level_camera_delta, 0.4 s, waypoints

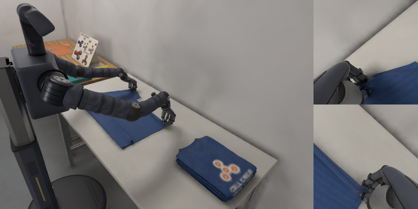R 88 843 1140, -23 95 -20, 72 31 63, 0, tips 18 47 121, 23 59 126, 4 55 124, -12 53 122, -28 54 109. L -165 861 1607, 3 100 3, -76 4 -65, 0, tips 16 -46 121, 21 -60 124, 4 -59 124, -13 -57 122, -28 -59 109. Base. Camera 876, 2 52 85, 100 -5 0

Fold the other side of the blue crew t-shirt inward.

R500501501500500500500t501522488i497480492m500495497r500500500l500500500 L501500502500500501500t503477488i499518493m500506498r500501500l500501500 B500500500
